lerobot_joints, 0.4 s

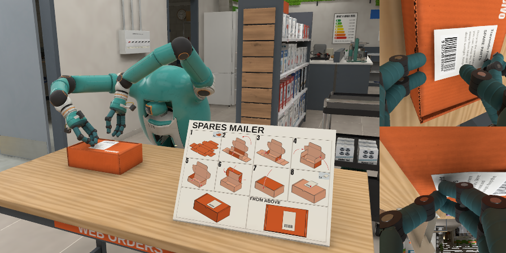R joints 109 59 -79 77 131 -57 -149, 615 -54 106, 3 68 -73, -100 1 -2, 0, tips 0 -5 144, 12 4 146, -12 3 146. L joints 151 37 -110 109 -91 61 103, 501 -34 125, 47 -1 -89, 89 -1 47, 36, tips 0 27 145, 12 -26 147, -12 -26 147. Torso joints 380. Base. Camera 1717 855 501, -89 -39 -24, -39 92 -1
{"right_j1.pos": 109.3, "right_j2.pos": 58.8, "right_j3.pos": -79.0, "right_j4.pos": 77.0, "right_j5.pos": 130.6, "right_j6.pos": -57.4, "right_j7.pos": -149.4, "right_grip.pos": 0, "right_thumb_x.pos": 0.0, "right_thumb_y.pos": -4.7, "right_thumb_z.pos": 143.8, "right_index_x.pos": 11.5, "right_index_y.pos": 3.5, "right_index_z.pos": 145.6, "right_middle_x.pos": -11.5, "right_middle_y.pos": 3.1, "right_middle_z.pos": 146.2, "left_j1.pos": 150.9, "left_j2.pos": 36.7, "left_j3.pos": -109.8, "left_j4.pos": 109.3, "left_j5.pos": -91.2, "left_j6.pos": 60.8, "left_j7.pos": 102.8, "left_grip.pos": 29, "left_thumb_x.pos": 0.0, "left_thumb_y.pos": 27.2, "left_thumb_z.pos": 145.4, "left_index_x.pos": 11.5, "left_index_y.pos": -25.9, "left_index_z.pos": 147.0, "left_middle_x.pos": -11.5, "left_middle_y.pos": -26.1, "left_middle_z.pos": 146.5, "t1.pos": 380.4, "forward.pos": 0.0, "left.pos": 0.0, "turn_left.pos": 0.0}

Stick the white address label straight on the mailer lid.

{"right_j1.pos": 109.3, "right_j2.pos": 62.0, "right_j3.pos": -77.4, "right_j4.pos": 77.6, "right_j5.pos": 131.2, "right_j6.pos": -60.4, "right_j7.pos": -150.3, "right_grip.pos": 0, "right_thumb_x.pos": 0.0, "right_thumb_y.pos": -4.1, "right_thumb_z.pos": 143.6, "right_index_x.pos": 11.5, "right_index_y.pos": 2.8, "right_index_z.pos": 145.7, "right_middle_x.pos": -11.5, "right_middle_y.pos": 2.6, "right_middle_z.pos": 146.0, "left_j1.pos": 145.2, "left_j2.pos": 36.9, "left_j3.pos": -105.1, "left_j4.pos": 94.0, "left_j5.pos": -74.4, "left_j6.pos": 66.1, "left_j7.pos": 81.4, "left_grip.pos": 29, "left_thumb_x.pos": 0.0, "left_thumb_y.pos": 27.3, "left_thumb_z.pos": 145.4, "left_index_x.pos": 11.5, "left_index_y.pos": -26.1, "left_index_z.pos": 147.0, "left_middle_x.pos": -11.5, "left_middle_y.pos": -26.1, "left_middle_z.pos": 146.5, "t1.pos": 380.6, "forward.pos": 0.0, "left.pos": 0.0, "turn_left.pos": 0.0}
